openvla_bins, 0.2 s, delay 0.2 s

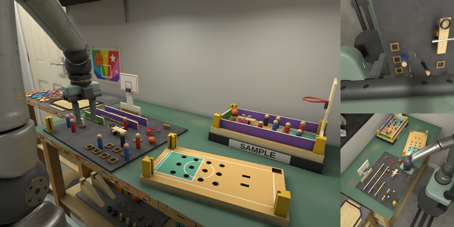R -289 17 715, 0 94 33, 68 -24 69, 42. Base. Camera 1221, 1 -94 -33

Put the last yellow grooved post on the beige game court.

90 119 149 127 134 129 98 128 128 128
